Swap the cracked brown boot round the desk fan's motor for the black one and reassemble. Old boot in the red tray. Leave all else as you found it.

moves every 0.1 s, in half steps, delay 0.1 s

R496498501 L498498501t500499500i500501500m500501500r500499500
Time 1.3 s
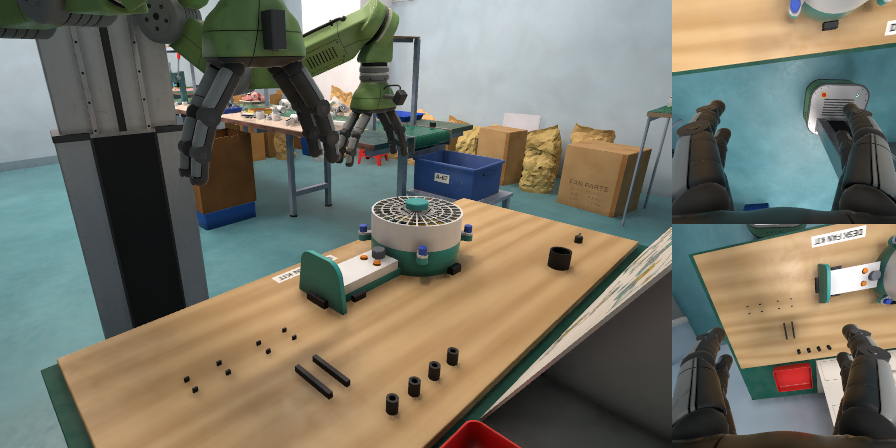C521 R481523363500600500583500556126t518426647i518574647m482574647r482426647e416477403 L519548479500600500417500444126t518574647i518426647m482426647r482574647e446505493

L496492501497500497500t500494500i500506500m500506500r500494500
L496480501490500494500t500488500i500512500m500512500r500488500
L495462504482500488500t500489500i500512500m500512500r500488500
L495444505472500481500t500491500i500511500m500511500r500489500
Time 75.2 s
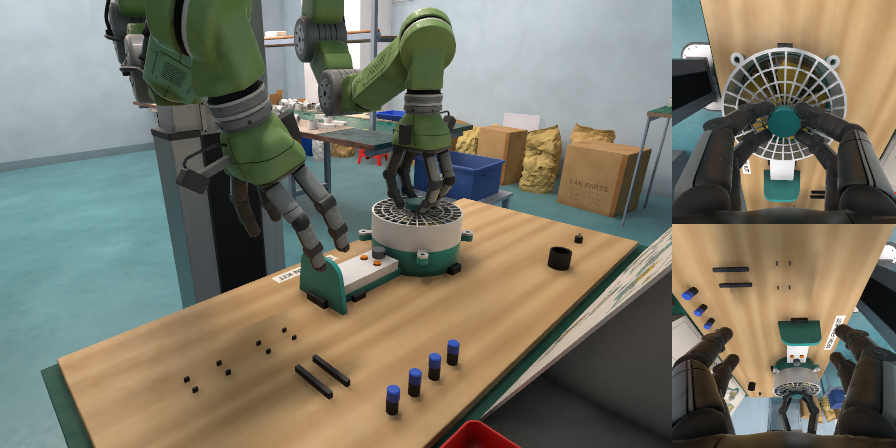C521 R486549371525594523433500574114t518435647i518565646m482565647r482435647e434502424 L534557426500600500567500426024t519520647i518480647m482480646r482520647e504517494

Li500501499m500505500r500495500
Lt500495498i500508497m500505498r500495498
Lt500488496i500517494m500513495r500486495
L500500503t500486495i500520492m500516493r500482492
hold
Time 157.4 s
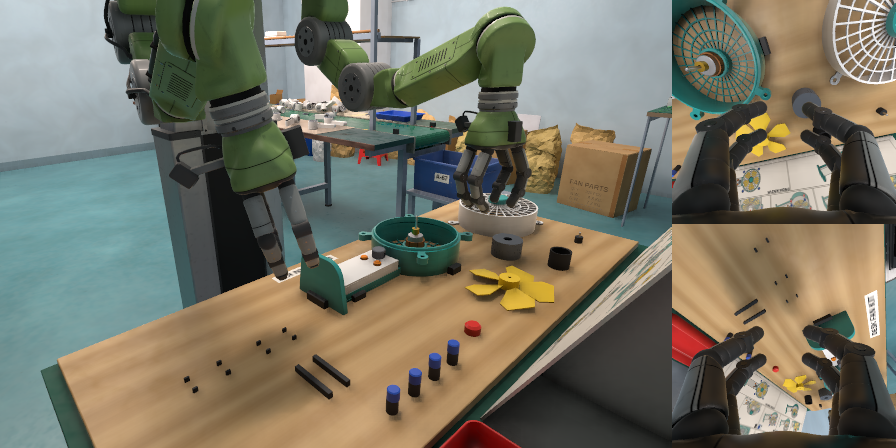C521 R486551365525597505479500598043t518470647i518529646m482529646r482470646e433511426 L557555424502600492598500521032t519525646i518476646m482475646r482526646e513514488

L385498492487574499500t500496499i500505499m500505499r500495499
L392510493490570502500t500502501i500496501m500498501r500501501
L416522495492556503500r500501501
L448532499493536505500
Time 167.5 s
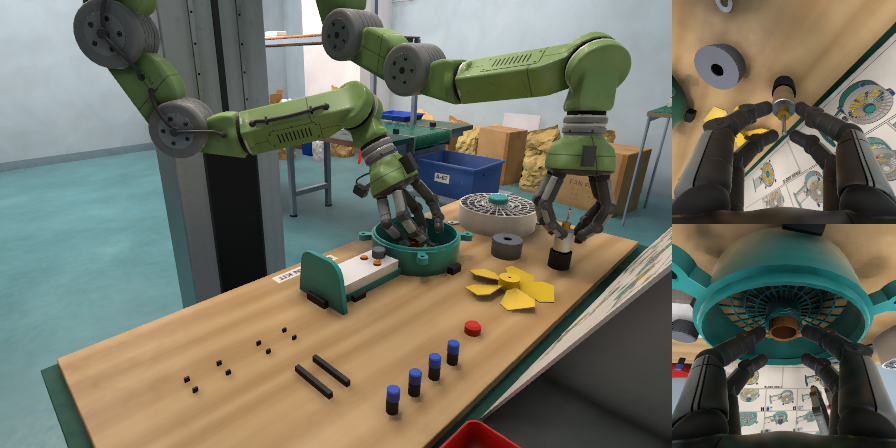C521 R537572424545582465562500579035t518474647i518526646m482526646r482474646e432527444 L593566410496598483598500478023t519519647i518480647m482486645r482515645e538506473

Rt500502500i500498500m500499500r500502500 L500502500501474498500t500498499m500497501
Rt500506498i500492498m500493498r500508498 L500502500498474499500i500503499r500502500
Rt500508498i500490498m500491498r500509498 L500502500498476499500
Ri500491497 L502502501500476500500
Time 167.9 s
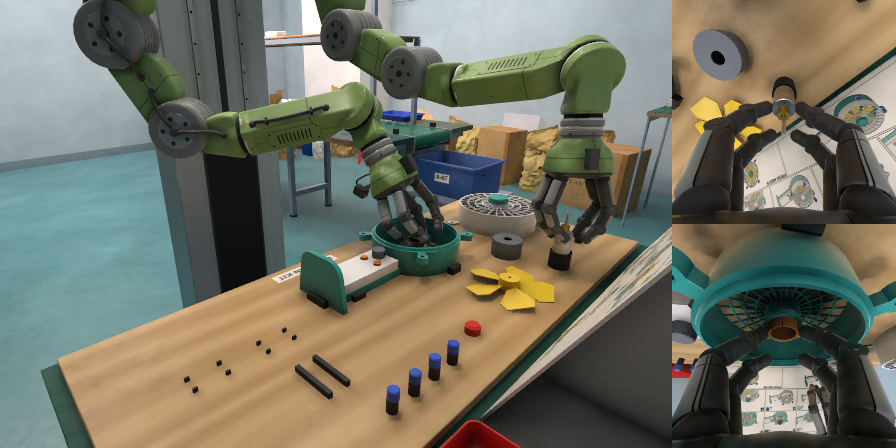C521 R537572424545582465562500579030t518477646i518523646m482522645r482480646e432527444 L594567410500598482600500497024t519519647i518479647m482484646r482517646e536508474

R497498500i500491498 L502504501500478500500m500499500
R497496500t500505499i500493498m500499500r500501500 L502504501500478500500
R497490500t500503499i500495499m500503501r500497501 L500506500500480500500i500505498m500501499r500499500
R499480502 L499508502500486500500t500497499m500502499r500498500
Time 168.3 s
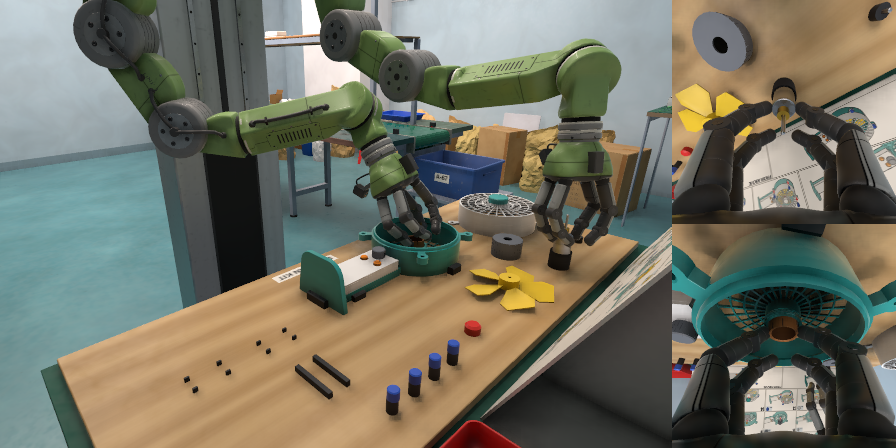C521 R537572425545582465562500579027t518478647i518522646m482516644r482485645e431527444 L595568410503598483599500515024t519519647i518479647m482483646r482517646e536509474

R499472502t501500500i500500501m500507502r500493502 L499512502500492500500t500496499i500506498m500502499
R497466500 L499514502500496500500t500495498i500506498m500503499r500497499
R497460500 L497512500
R498458499t499501500i500498499 L497506500498498499500t500496499m500501500r500499500
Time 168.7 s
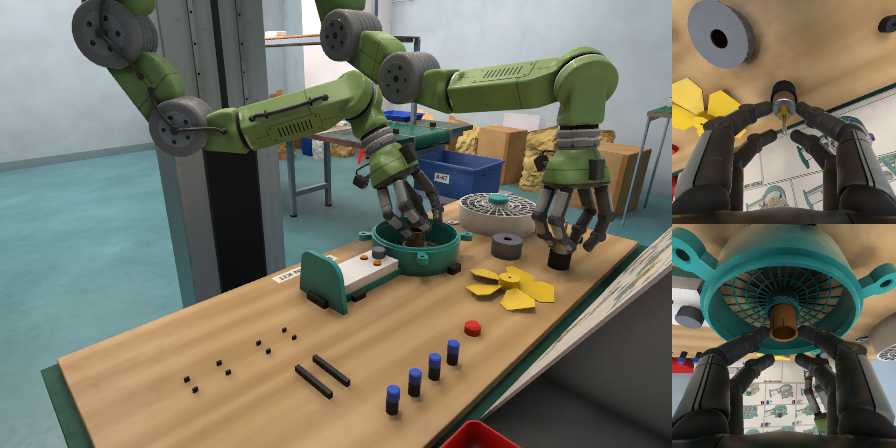C521 R537566425545582465562500579029t519478647i518523647m482522646r482479647e432526444 L595571410503598483598500520023t519519647i518480646m482486645r482515645e536509474

R499462502 L497502500
R499474502 L499502502
R499482502
R497488500 Li500504499m500499500r500501500
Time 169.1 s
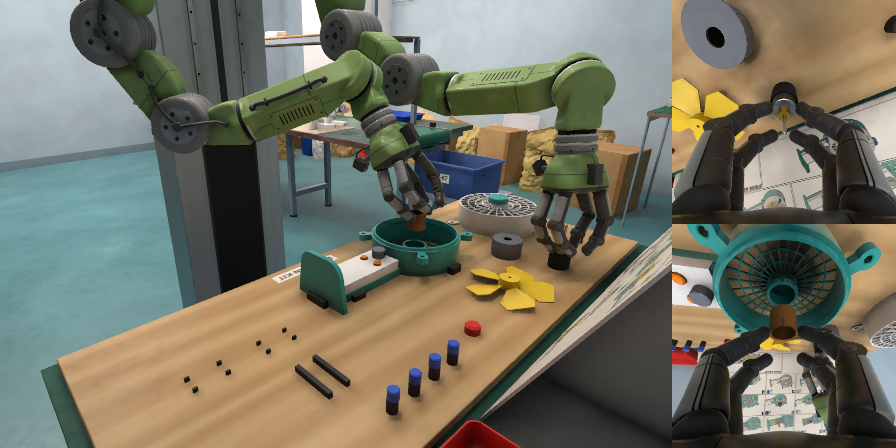C521 R537559425545582465562500579029t518478647i518523647m482523647r482478647e433525444 L595573410504598482598500521023t519519647i518480646m482486645r482515646e535510474

R497494500m500499500 Lt500498500i500501500m500496501r500504501
Rr500501499 L497498500
hold
R497496500 Lt500498499
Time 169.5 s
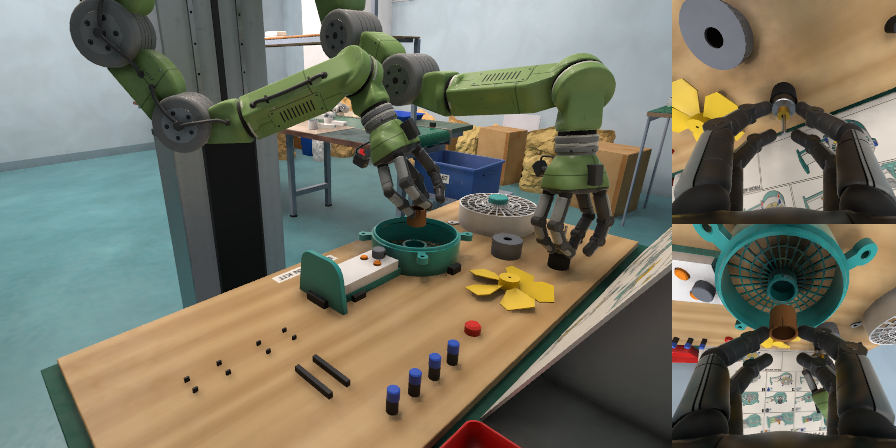C521 R537558425545582465562500579029t518478647i518523647m482522646r482478646e433525444 L595573410504598482598500521024t519519647i518479647m482483646r482518646e535510474

hold
Ri500497499
Li500503499
Lt500497499i500505499m500502500r500498499
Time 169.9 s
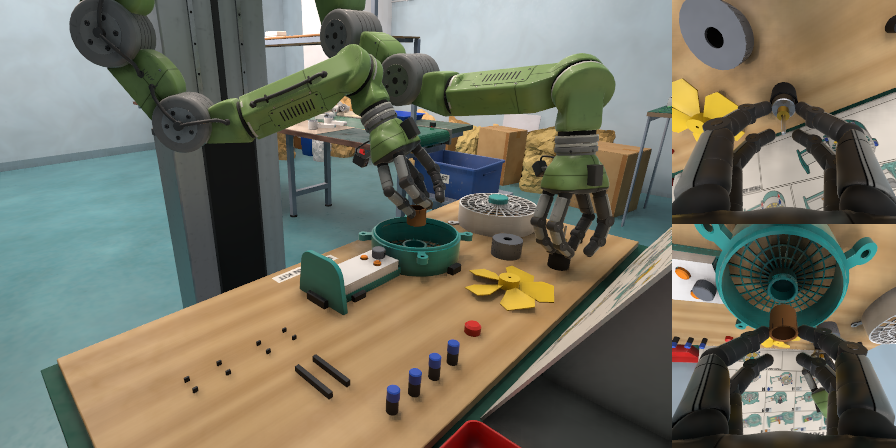C521 R537557424545582465562500579029t518477647i518522647m482522646r482479646e433525444 L595573410504598482598500521024t519519647i518479647m482482646r482518646e535510474

Rt500502499 Li500506498
R498498493m500499499 Lt500498499i500503499
R496498478500502500500 Lt500499500i500499500m500499500r500501501
R494498452500506500500t500504499i500495499m500497499r500503500 Lt500501500m500497500r500503501
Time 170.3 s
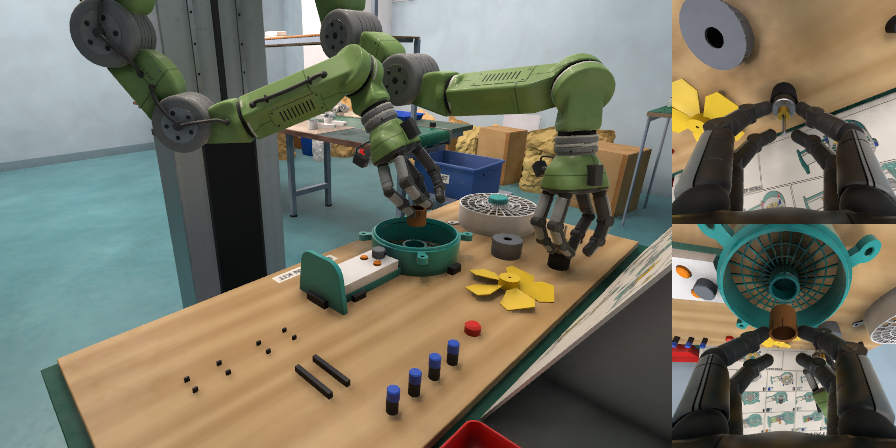C521 R537557422545582465562500578029t518478647i518522646m482521646r482479646e433525444 L595573410504598482598500521024t519519647i518479647m482484646r482517646e535510474

R489500421500510500500 Lt500502500i500498500m500496500r500503501
R488500399500512500500 Lt500503500i500497500m500496500r500504500
R487498387498514499500m500498500 Lt500503500i500497500m500496500r500504500
R487498385497514500500 L497500500t500508500i500493500m500492500r500508500
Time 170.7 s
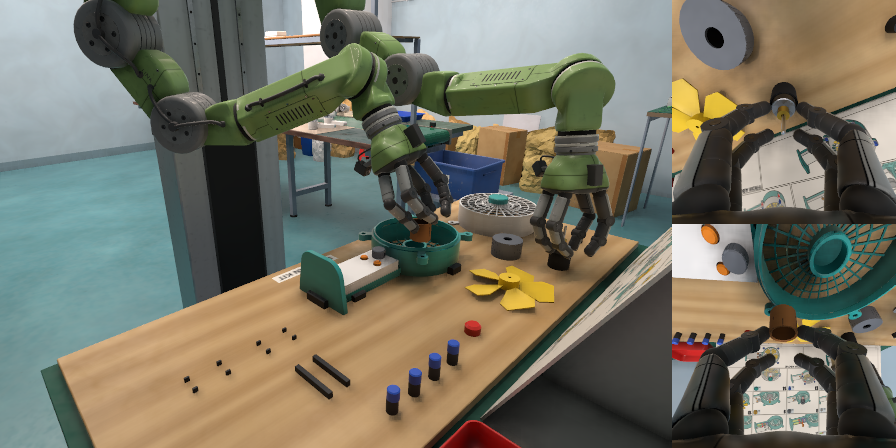C521 R535557401542582461569499573028t518478646i518522646m482519645r482482646e435525441 L595573410504598482598500521030t519522647i518476647m482479646r482521647e535510474

R484498385499514502500m500499500 L497502503m500492501r500508500
R485496383500514500500t500502499i500496499m500501500r500499500 L497504503i500496500
R485498383498512499500i500497499m500502500r500498500 L497506500
R487498382497512500500t500501500m500503501 L497506500t500494500i500506500m500505500r500495500
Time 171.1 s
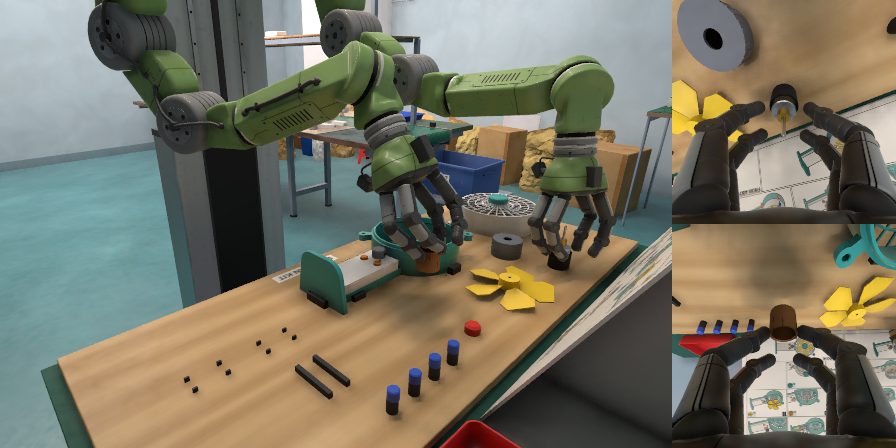C521 R532557375538582457575499566028t518478646i518522646m482519645r482481646e441524435 L595574410504598482598500521042t519529647i518471647m482472647r482529647e535510474

R487498382499514502500i500498499r500498500 L496504502r500495500
R487498385500512500500t500503500i500497499m500501500r500501500 L497502503t500494500i500506500r500495500
R487498385498512499500r500501500 Lt500497499i500504499m500504499r500497499
R485496383497512500500t500502499r500500501 Lt500494498i500508498m500508498r500492498
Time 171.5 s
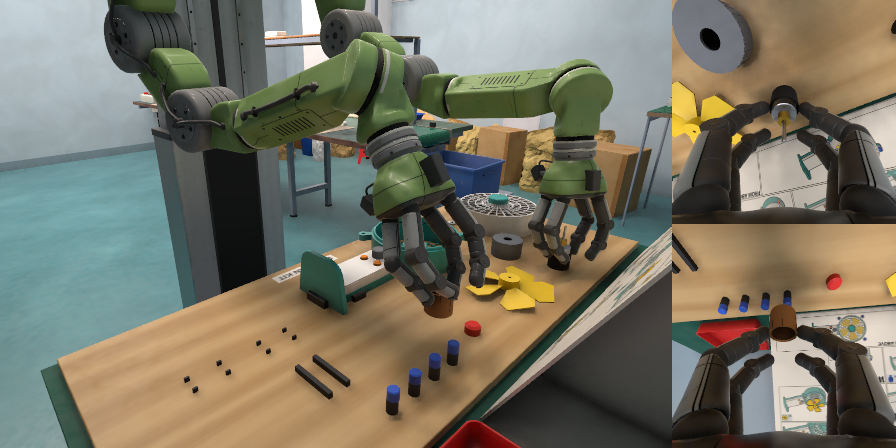C521 R530558349534582454581500559028t518478647i518522646m482521646r482481646e449520424 L595575411504598482598500521031t519523647i518476647m482477647r482523646e535511474

R485496383497512500500r500499500 Lt500492497i500511496m500510497r500490497
R487498385498512499500i500498499m500501500 Lt500493498i500510497r500492498
R487500387500512500500i500499500r500499500 Lm500504499r500496499
R489510400500512500500t500503500i500496500m500499500r500501500 L497496500t500495499i500507499m500499501r500501501
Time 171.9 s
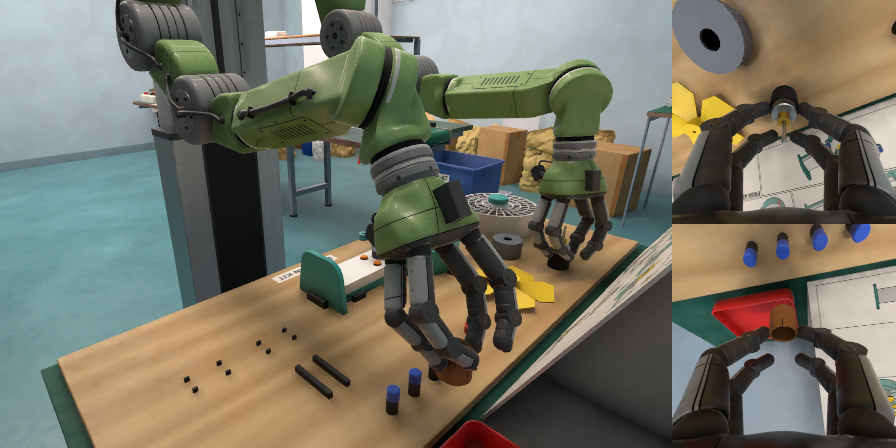C521 R527558323529582451586500551028t518478646i518522646m482521646r482480646e456514409 L594575411504598482598500521029t519522646i518478646m482487644r482514644e535511474

R491530425498510499500t500505499i499492498m500495499r500505499 L497492500t500496499i500505499m500496501r500504501
R494548452m500494499 L499482502t500497499i500504499m500496501r500505501
R496560480t500504499i499494498m500498500r500502499 L497468503i500504499m500496501r500504501
R497558497t500503499i499496499m500501500r500499500 L497456503t500498500i500503499m500497501r500503501
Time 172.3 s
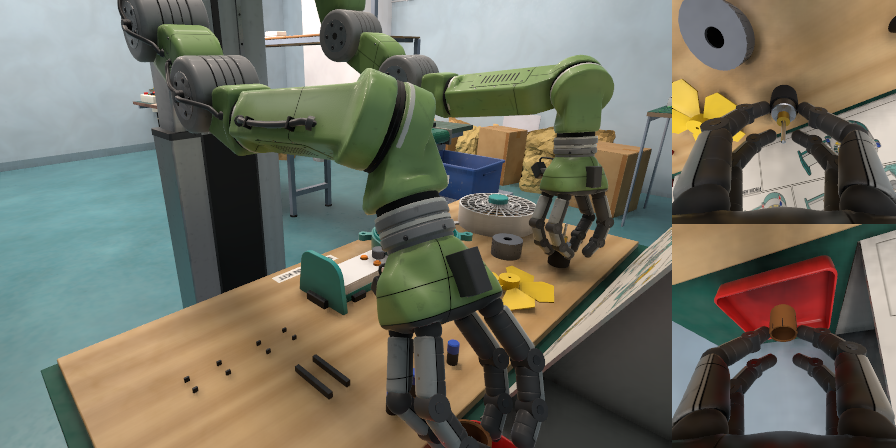C521 R526568310527582450588500547027t518478647i518521646m482517645r482484645e459510401 L594571410504598482598500521030t519522647i518477647m482483645r482519645e535510475

R499544504t500502499i499497499m500503500r500497500 L499448502
R502526504t500501499i500498499m500501500r500499500 L499452502
R502514504t500501500i500499500m500499500r500501500 L499466502502500501500i500503499m500499500r500501500
R500506503t500499500i500501500m500499500r500501500 L499480502i500502499m500498500r500502500
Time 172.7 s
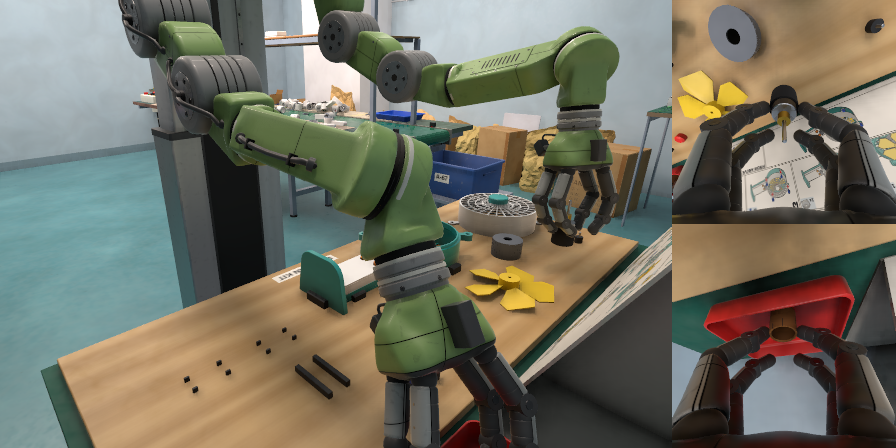C521 R526575310527582449588500547028t518478646i518522646m482518645r482482645e460510400 L594562411504598482598500521030t519523647i518477647m482481646r482520646e535508474

R497502503t500499500i500502500m500501500r500499500 L499486502t500498499
Rt500498500i500502500m500502500r500498500 L499492502
Rt500497500i500503500m500503500r500497500 L499494502
Rt500493500i500507500m500509501r500491501 L499494502t500496499i500506499m500503500r500497500
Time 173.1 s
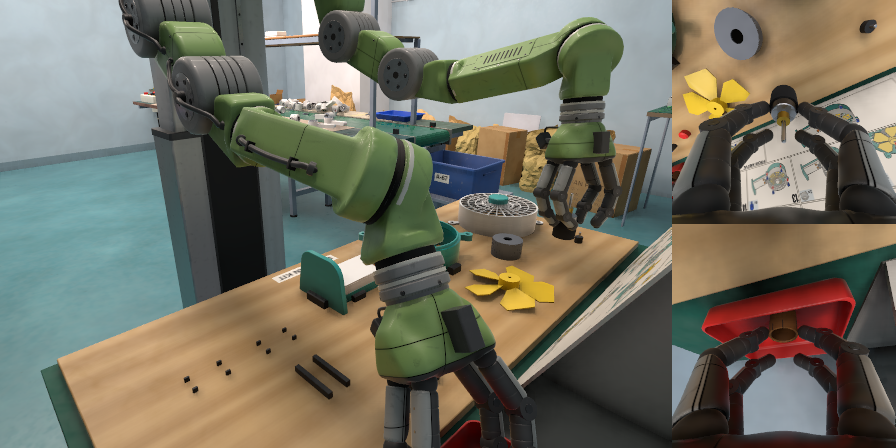C521 R526576310527582450588500547032t518476647i518524646m482520645r482481645e460510400 L594560410504598483598500521031t519523647i518476647m482479646r482522646e535507474

Ri500506500m500509501r500490501 Lt500493498i500510497m500507498r500493498
Rm500508501 Li500511497m500508498r500492498
Rt500499500r500495501 Lt500494498i500508498m500504499r500496499
Lt500496499i500506499m500499501r500501501
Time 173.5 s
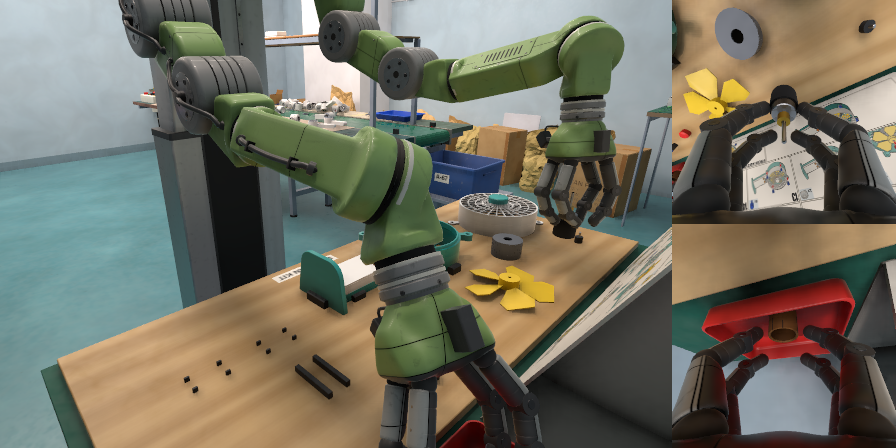C521 R526576310527582450588500547044t518470647i518530646m482529646r482472646e460510400 L594560410504598483598500521029t519522647i518477646m482486644r482515644e536507474

Lt500497499i500505499m500496501r500504501
Li500504499m500496501r500504501
Lt500498500i500504499m500496501r500504501
Li500503500
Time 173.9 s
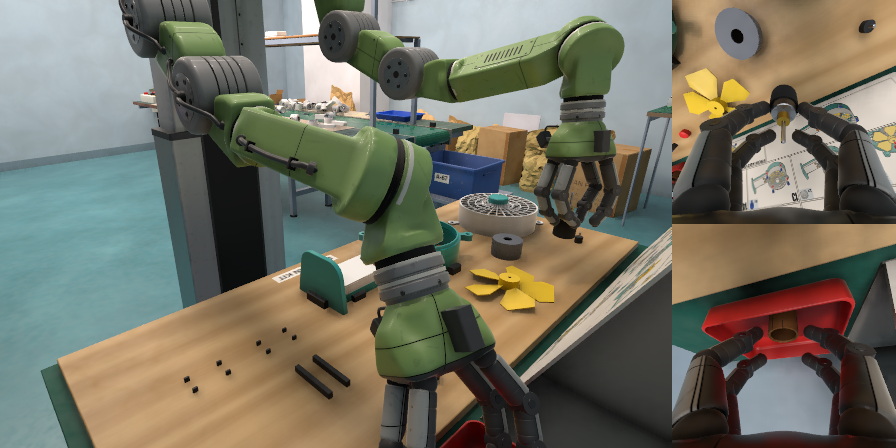C521 R526576310527582450588500547044t518470647i518530646m482529646r482470647e460510400 L594560410504598483598500521030t519522647i518477647m482482645r482519645e536507474

R499492502 L489496504500502500500t500495498i500508498m500502499r500498499
R499482502 L471492506500508500500t500490497i500515496m500510497r500490497
R496470505500502500500e503498497 L442488508498516499500t500486495i500520492m500515494r500485494e467508516
R495454509502502501500 L410484511498524499500r500488496
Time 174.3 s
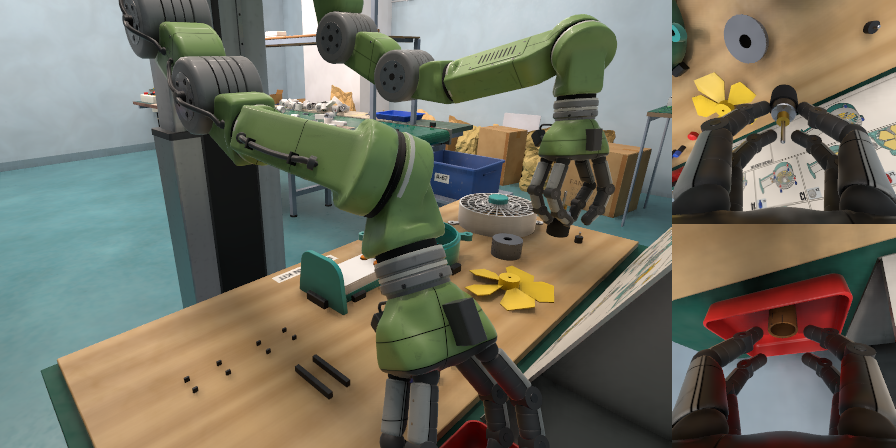C521 R526572310527582450588500547044t518470647i518530646m482529646r482470647e459510401 L588559411503598482599500515028t519522647i518478647m482489643r482512643e531509476

R487448523506506502500t500505500i500495500m500496500r500505500 L385484516500528500500t500487496i500518494m500506498r500494498
R477454547513514506500 L374488517499528502500t500489497i500514496m500498502r500501502
R468464570520522510500t500505500m500496500r500505500 L371496517499528502500t500491498i500511497m500496503r500504503
R460474590528526511500 L371508517499528502500t500493498i500509497m500494502r500506502
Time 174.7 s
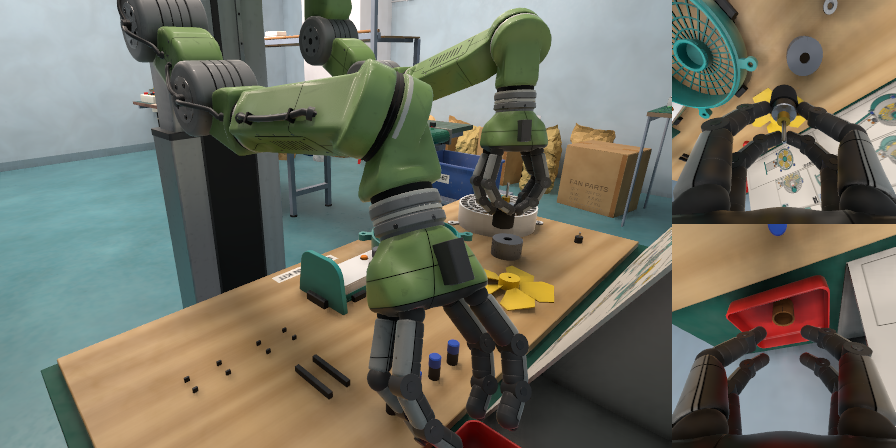C521 R522563320519587455592500538035t518475647i518526646m482526646r482475647e458512406 L561556414500598480600499494028t519522647i518478647m482492643r482509643e516514486

R457482598532528512500t500510497i500486496m500486496r500514496 L379518516500526503500t500494498i500508498m500493502r500507502
R458486593532528509500t500501500i500499500m500499500r500501500 L392528514500526503500t500495499i500506499m500494502r500506502
R465490579527524508500t500508498i500490498m500490498r500511497 L412532513500524503500t500496499i500506499m500495502r500505502
R474494554520518507500t500497501i500505502m500505502r500495502 L438526510499516502500t500497499i500505499m500496501r500504501
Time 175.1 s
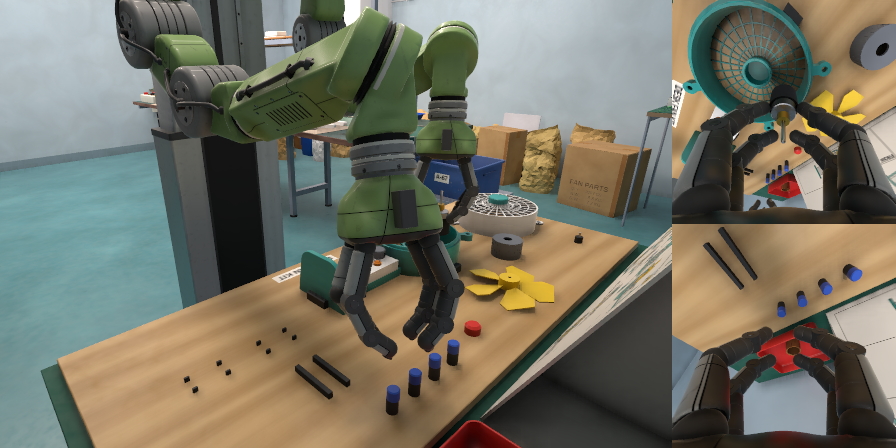C521 R512560340506596472598499519023t518480646i518519645m482519645r482482645e455513412 L538562417496598481597499475029t519522647i518476647m482485645r482516646e505519495

R484496534513512503500t500497501 L463516505499510502500
R491498519509506502500 L479508503500506503500r500502500
R494498513 L486504504500504503500
R495498509503502500500 L490502502t500495498i500509497m500502499r500498499
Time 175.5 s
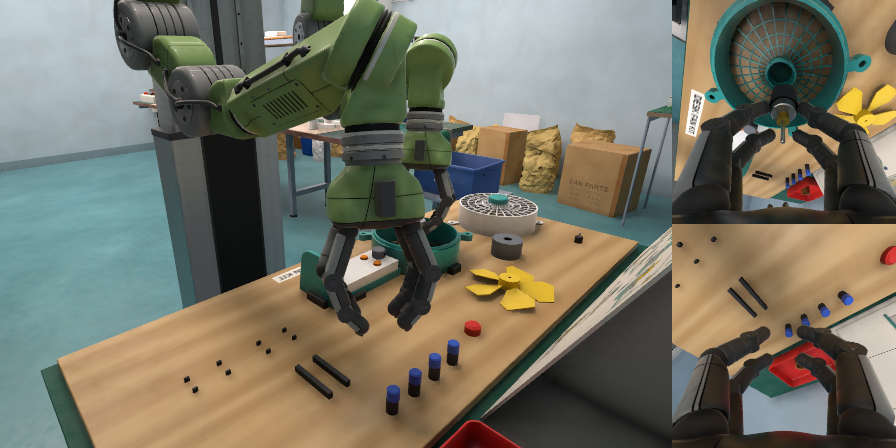C521 R510559345503597478599500514029t518477647i518523646m482523646r482478647e454513413 L532564417494598480595500470030t519522647i518476647m482482646r482519646e503520498

R498498506503502500500r500499500 L493500502500502500500t500493498i500510497m500504499r500496499
R497498503 Li500511497m500505499r500495499
L497500503t500491497i500513496m500506498r500494498
Li500512497m500504499
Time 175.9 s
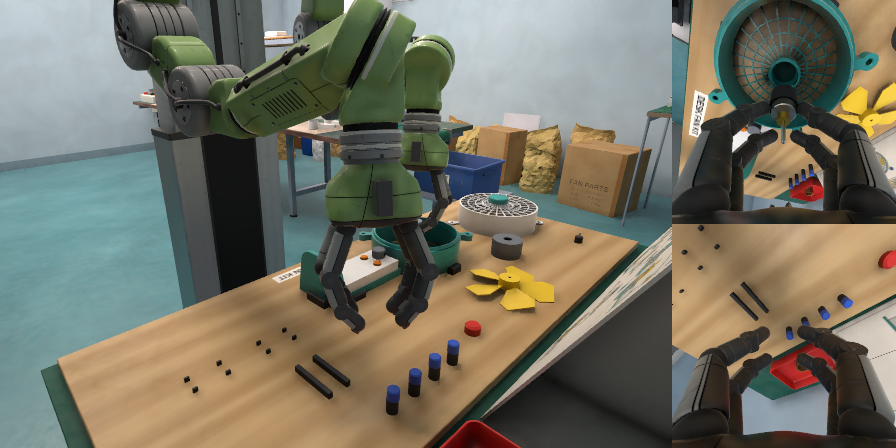C521 R509559346503598479599500513030t518477647i518523647m482523646r482477647e454513413 L531565418494598481595500469028t519522647i518477647m482487644r482514645e503520498

R500498503 Lt500493498i500510497m500501500r500500499
Lt500495499i500508498m500497501r500503501
Lt500496499i500507498m500495502r500505502
Li500506498r500505502
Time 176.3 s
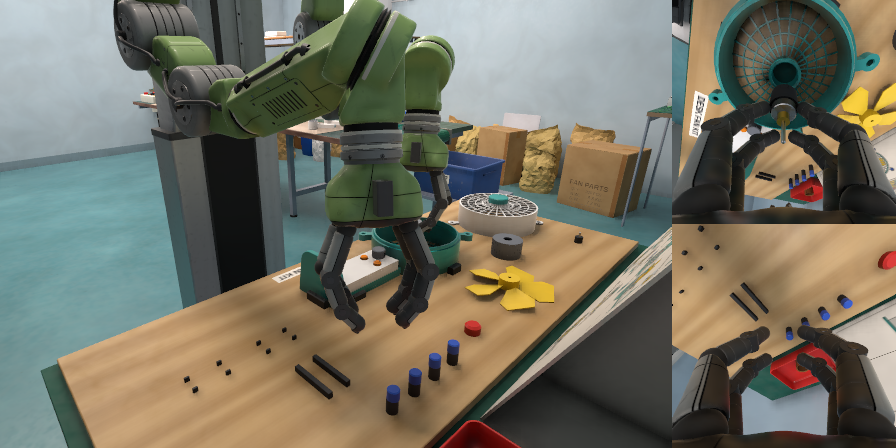C521 R510559346503598479599500513030t518477647i518523647m482523646r482477647e454513413 L531565418493598480595500469029t519522647i518477647m482486645r482515645e503520498

Lt500496499m500496501
Li500505499
Li500506499m500499500
Lt500494498i500508498m500502499r500498499
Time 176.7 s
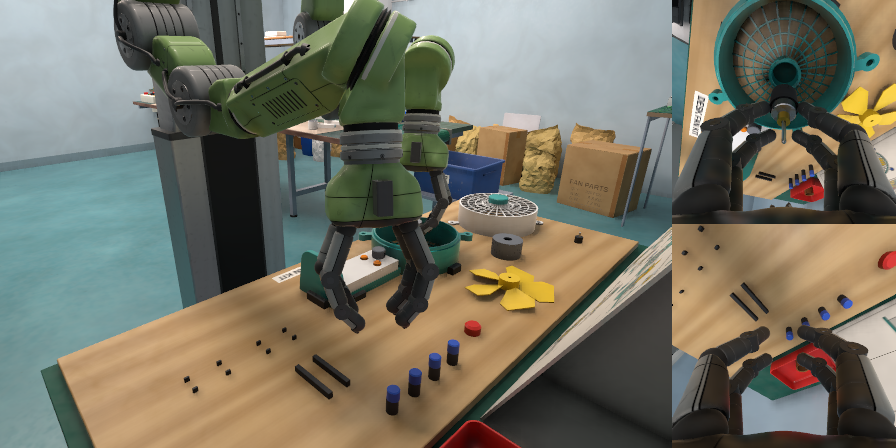C521 R510559346503598479599500513030t518477647i518523647m482523646r482477647e454513413 L531565418493598480595500469030t519522647i518477647m482483646r482518646e503520498

Li500509497m500503499
hold
Lt500494498i500509497r500498499
Li500509497m500502499
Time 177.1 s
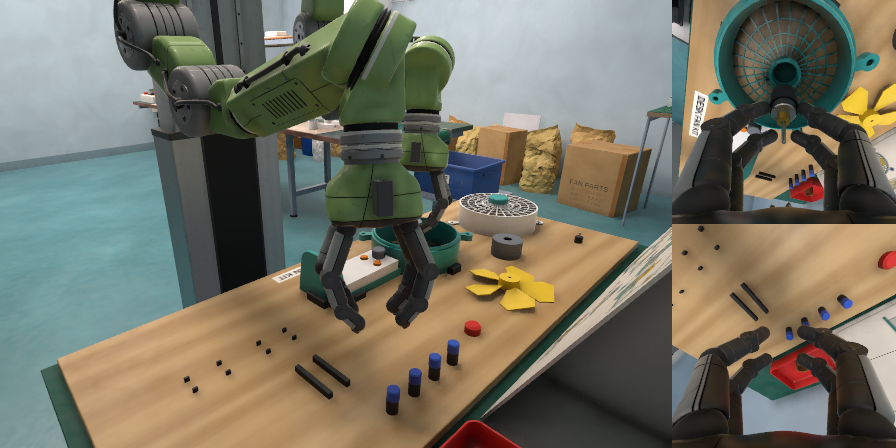C521 R510559346503598479599500513030t518477647i518523647m482523646r482477647e454513413 L531565418493598480595500469029t519522647i518477647m482486644r482515644e503520498

Lt500493498r500498500
Li500510497
Lm500501500r500498500
Lr500499500
hold
Lt500494499i500508498m500499501r500502501
Lt500495499m500498501
L500500503i500507499m500497501r500503501
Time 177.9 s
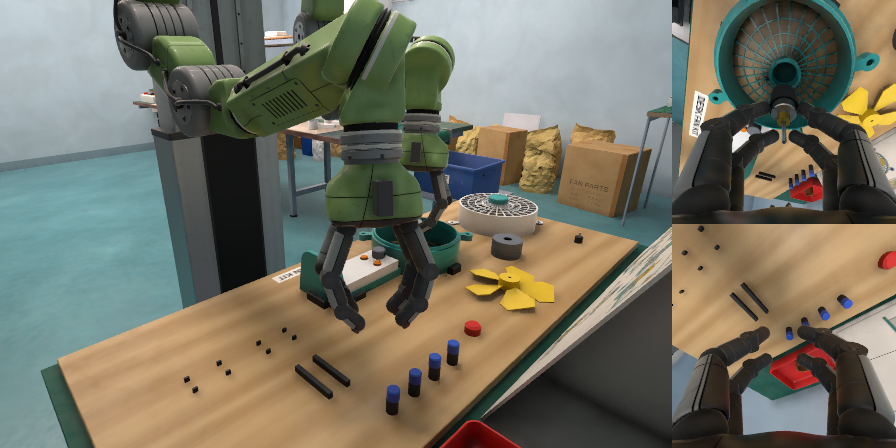C521 R510559346503598479599500513030t518477647i518523647m482523646r482477647e454513413 L531565418493598480595500469029t519522647i518477647m482486645r482515645e503520498

L502500507498500499500t500496499i500506499m500497501r500503501
L502502513497500500500i500505499m500497501r500503501
L505504518t500497499m500497501r500503501
L507506525497498500500i500504499
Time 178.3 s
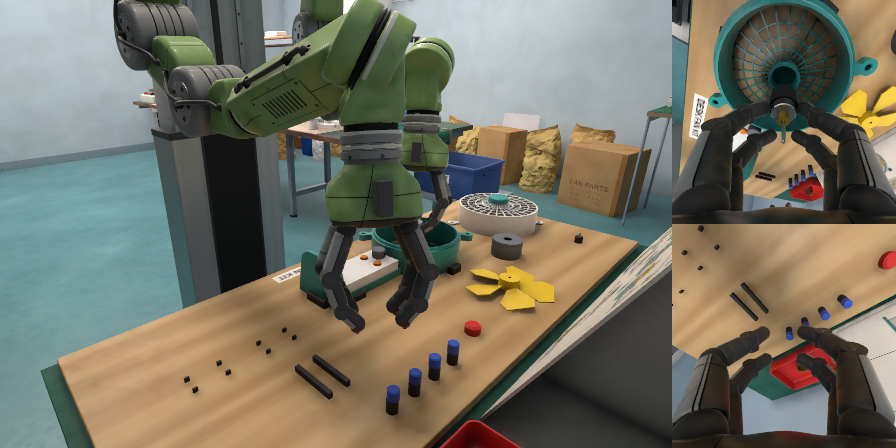C521 R510559346503598479599500513030t518477647i518523647m482523646r482477647e454513413 L532566420493598479595500469029t519522647i518477647m482483646r482518646e502520500

L506508521497494500500m500498500r500502500
L505508512497490500500
L505508507499480502500
R499498502 L503506503500470500500t500496498i500507498m500502499r500498499
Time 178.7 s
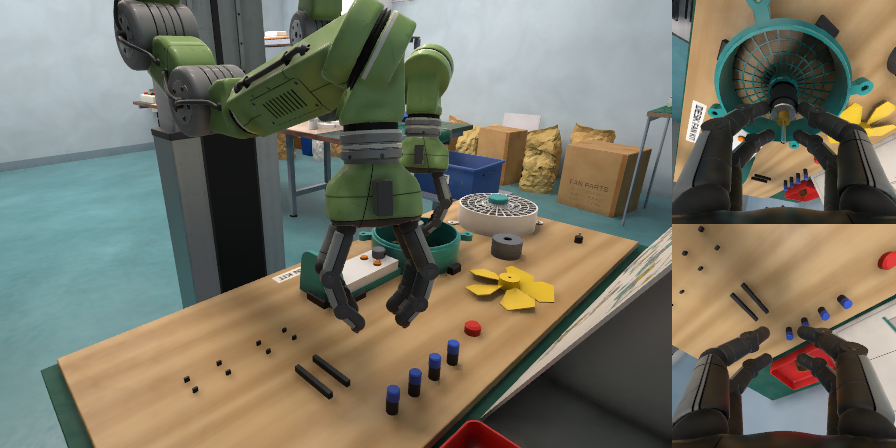C521 R510559346503598479599500513030t518477647i518523647m482523646r482477647e454513413 L534568423495597477597500478030t519522647i518477647m482481646r482520646e500522504

L502504501500462500500t500494498i500509497m500504499r500496499
L503502500500458500500t500493498i500511497m500505499r500495499
L503504503500456500500t500490497i500514495m500508497r500492497
L503502503498458499500i500514496m500506498r500494498
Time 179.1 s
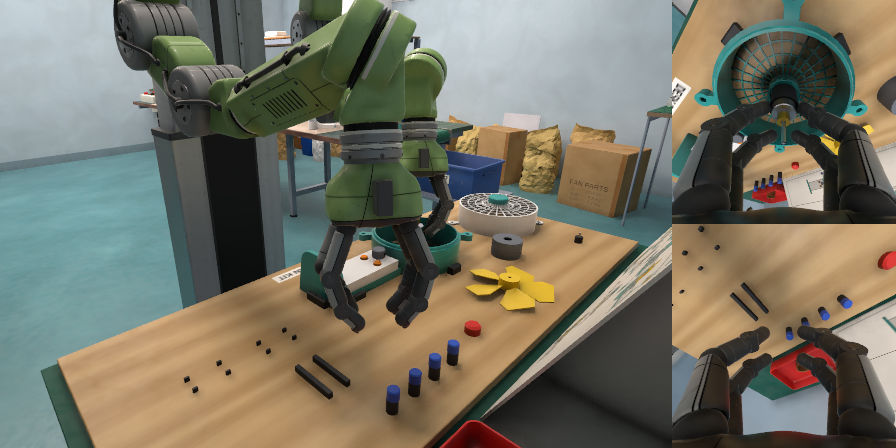C521 R509559346503598479599500513030t518477647i518523647m482523646r482477647e454513413 L535569423502597476600500509028t519522647i518477647m482487645r482514645e499523505

L503504503500458500500t500492498i500511497m500502499r500498499
L503504503500458500500t500494498i500509497m500498501r500502501
L503504503500462500500t500495499i500508498m500495502r500505502
L503506503500466500500t500496499i500506498m500495502r500505502
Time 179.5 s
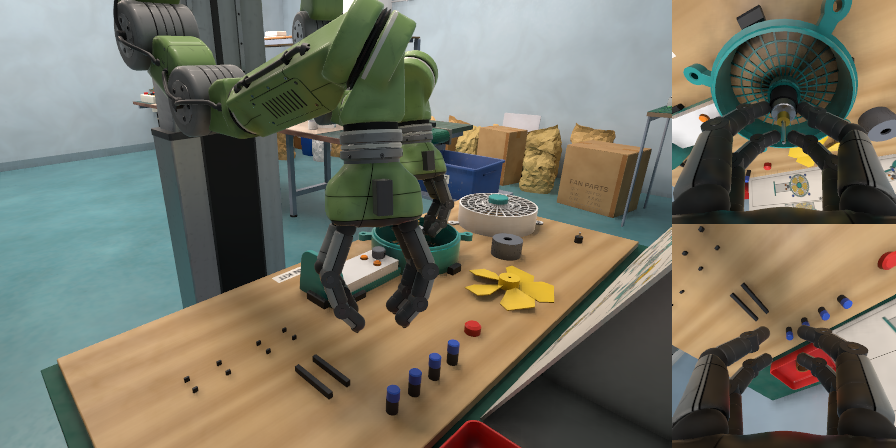C521 R510559346503598479599500513030t518477647i518523647m482523646r482477647e454513413 L536570423509597478592500539029t519522647i518477647m482488644r482514644e499524506

L503508503500474500500m500495501r500505501
L500512503500482500500t500496499i500505499
L499512502500490500500
L499508502t500494498i500508498m500502500r500498500
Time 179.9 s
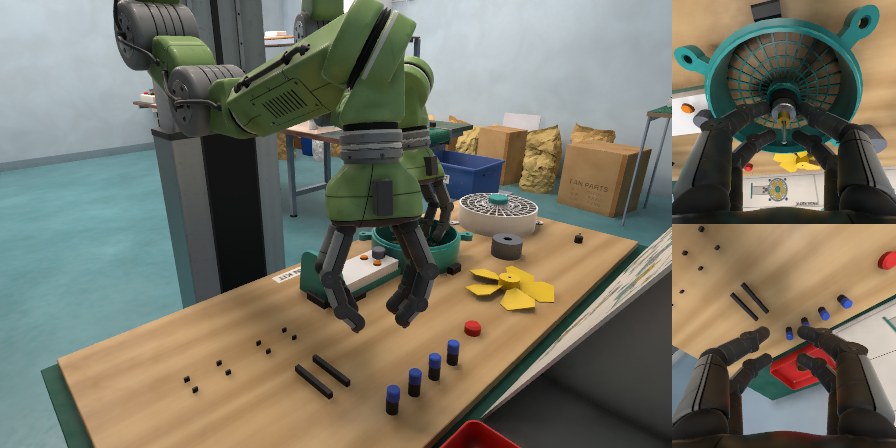C521 R509559346503598479599500513030t518477647i518523647m482523646r482477647e454513413 L537573423512597480585500553030t519522647i518477647m482483645r482518645e499525506

Lt500492498i500512497m500506499r500494499
Li500512496r500494498
Lt500493498i500511497m500503499r500497499
Lt500495498i500508497m500499500r500502500
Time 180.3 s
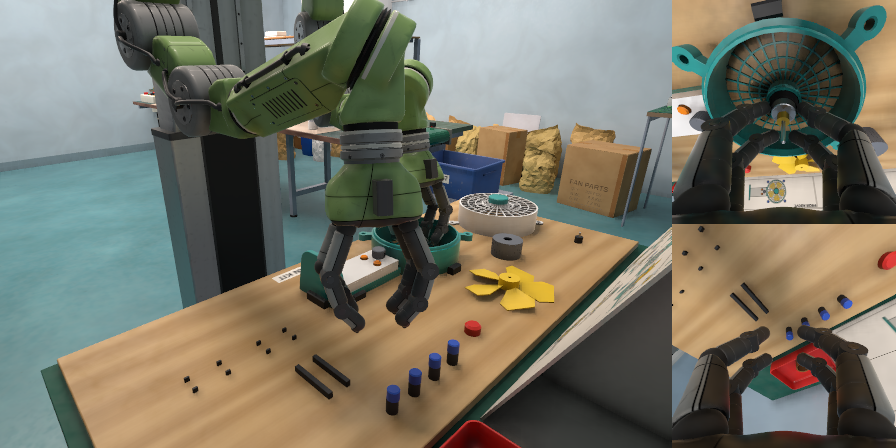C521 R509559346503598479599500513030t518477647i518523647m482523646r482477647e454513413 L536573423512597480585500553028t519522647i518477647m482488644r482513644e499525506

L500500503t500496499i500506499m500497501r500503501
Lt500498499i500503499m500499500r500501500
Lt500500501i500500501m500501500r500499500
Lt500501500i500499500m500500499r500499500
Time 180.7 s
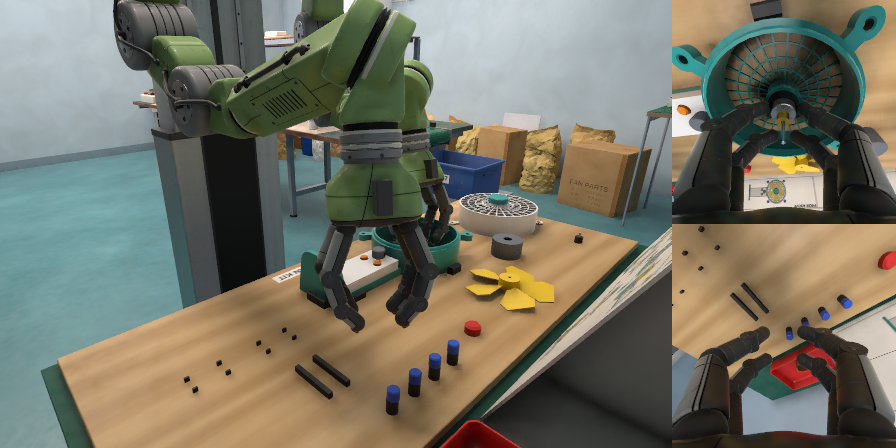C521 R509559346503598479599500513030t518477647i518523647m482523646r482477647e454513413 L537573423512597480585500552031t519523648i518476648m482487645r482514645e499525506

Lt500502500i500499500m500499500r500501500
Lt500503499i500498499m500497500r500502499
Lt500504500i500496500m500494501r500506500
Lt500507500i500492500m500487502r500512502
Lt500505500i500495500m500487502r500512502
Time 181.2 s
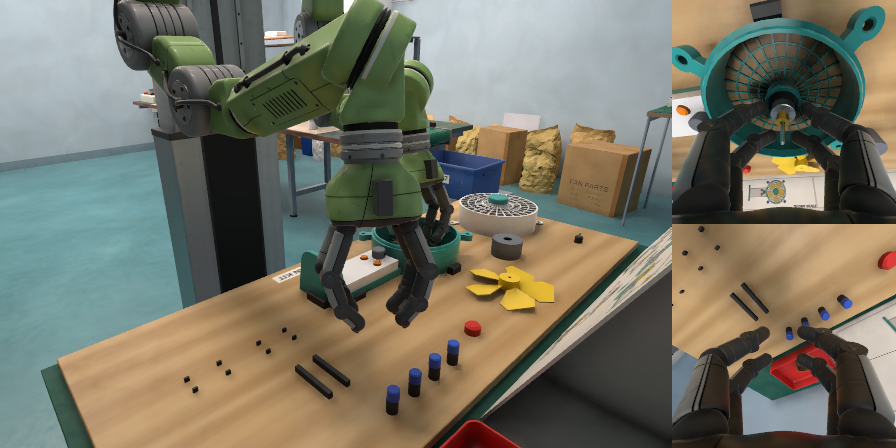C521 R510559346503598479599500513030t518477647i518523647m482523646r482477647e454513413 L537573423512597480585500552040t519527647i518472647m482481645r482520645e499525506

Li500498499m500490501r500509501
Lr500505501
Li500501500m500497500
hold
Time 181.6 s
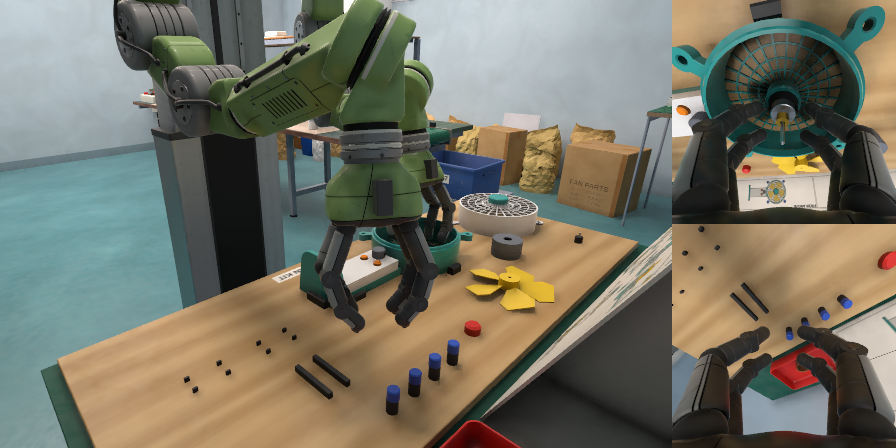C521 R509559346503598479599500513030t518477647i518523647m482523646r482477647e454513413 L537573423512597480585500552045t519530647i518470647m482470646r482530647e499525506

Lr500501500
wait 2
L499498502t500501500i500499500m500498500r500502500
L499492502t500502500i500498500
L499482502500498500500r500502500
L502462501
L504444501500496500500
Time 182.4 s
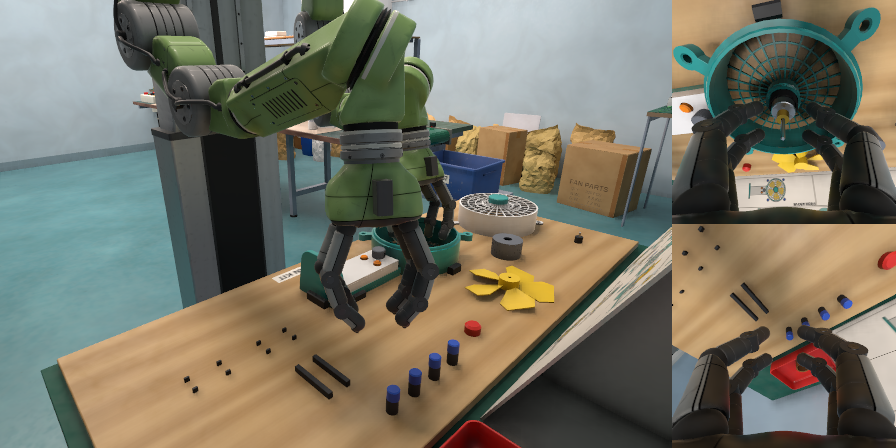C521 R509559346503598479599500513030t518477647i518523647m482523646r482477647e454513413 L537571423512597480585500553048t519532647i518468647m482469646r482531647e499524505

L521442503503482503500
L544450501507466504500
L570468503509448508500
L590488504509432511500
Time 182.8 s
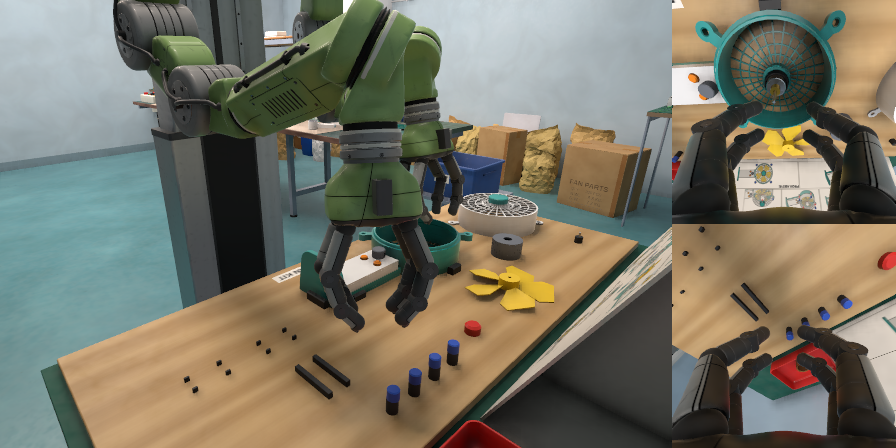C521 R509559346503598479599500513030t518477647i518523647m482523646r482477647e454513413 L544559424513598485573500568048t519532647i518468647m482469646r482532647e504520497

L598504506509424514500
L597516508508422515500
L586528509505428512500
L570538511504436511500
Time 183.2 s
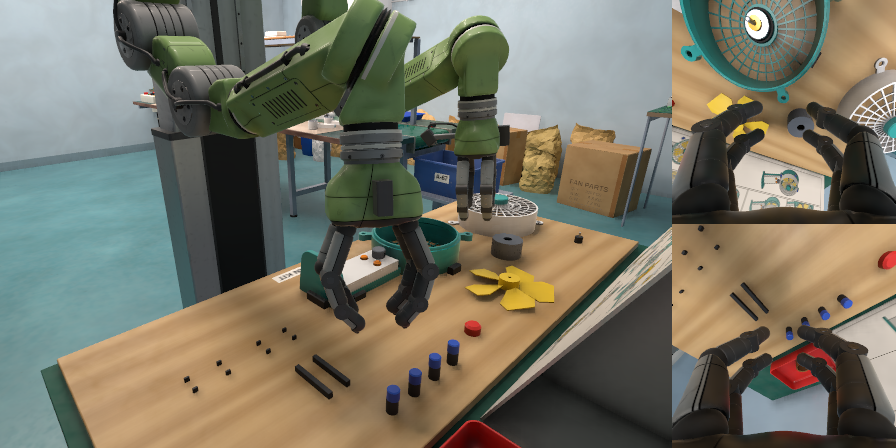C521 R510559346503598479599500513030t518477647i518523647m482523646r482477647e454513413 L565561425507600498525501597048t519532647i518468647m482469646r482532647e516518486

L550534510501452508500
L530524505499470504500
L514516505499484502500
L507508504500490500500
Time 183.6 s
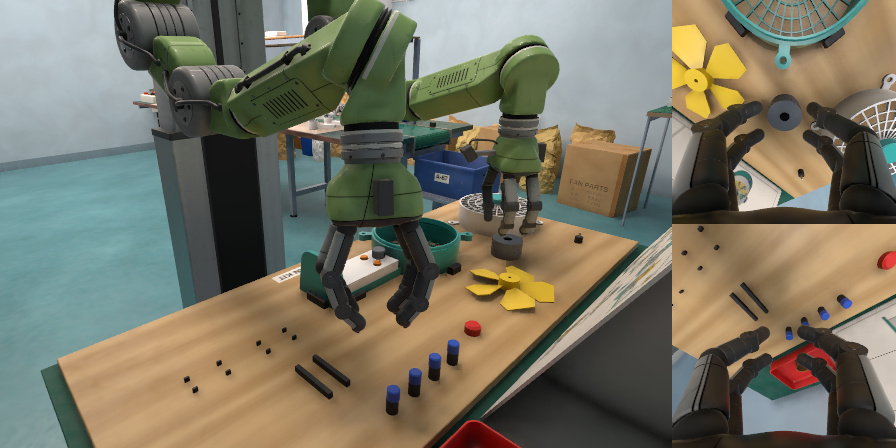C521 R510559346503598479599500513030t518477647i518523647m482523646r482477647e454513413 L575568427500600500493500600048t519532647i518468647m482469646r482532647e522518483

L504504501500494500500
L503502500
L500502503498498499500
hold
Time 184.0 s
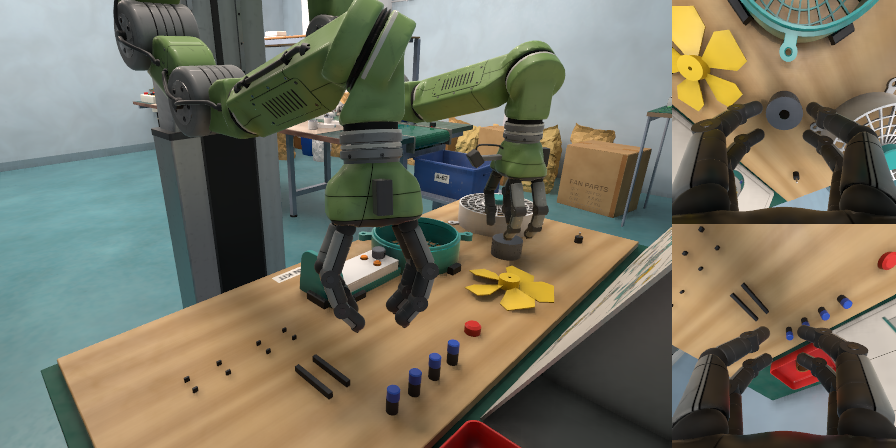C521 R510559346503598479599500513030t518477647i518523647m482523646r482477647e454513413 L576569427500600500489500599048t519532647i518468647m482469646r482532647e523518483

L499500502
L500500500500500500500
hold
L499498502
